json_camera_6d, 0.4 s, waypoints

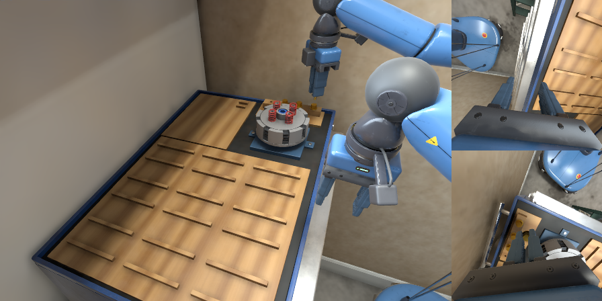R 244 -163 771, 6 77 64, 20 62 -76, 13. L 197 87 496, -5 71 70, -94 -27 21, 52. Base. Camera 476, -6 -77 -64
{"right": {"position": [0.244, -0.163, 0.771], "rotation": [0.978, -0.174, 0.113, 0.197, 0.616, -0.763], "gripper": 0.013}, "left": {"position": [0.197, 0.087, 0.496], "rotation": [-0.341, 0.649, -0.680, -0.939, -0.271, 0.212], "gripper": 0.052}, "base": [0.000, 0.000, 0.000]}

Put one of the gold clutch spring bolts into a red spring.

{"right": {"position": [0.200, -0.158, 0.740], "rotation": [0.561, -0.552, 0.617, 0.826, 0.318, -0.466], "gripper": 0.007}, "left": {"position": [0.197, 0.087, 0.497], "rotation": [-0.341, 0.650, -0.679, -0.939, -0.270, 0.213], "gripper": 0.052}, "base": [0.000, 0.000, 0.000]}
